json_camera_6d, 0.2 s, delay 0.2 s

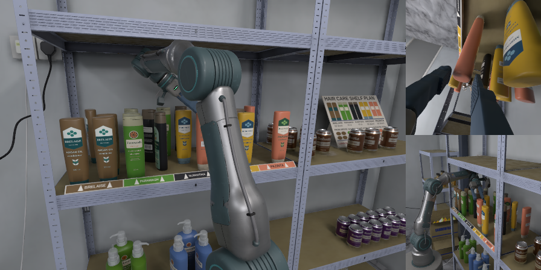R -16 -93 843, 72 61 33, -26 -21 94, 45. Base. Camera 1333, 1 -98 -22
{"arm": {"position": [-0.016, -0.093, 0.843], "rotation": [-0.648, 0.762, -0.005, -0.255, -0.211, 0.943], "gripper": 0.045}, "base": [0.000, 0.000, 0.000]}

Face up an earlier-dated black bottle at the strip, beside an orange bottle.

{"arm": {"position": [-0.014, -0.126, 0.858], "rotation": [-0.563, 0.826, 0.032, -0.247, -0.204, 0.947], "gripper": 0.052}, "base": [0.000, 0.000, 0.000]}
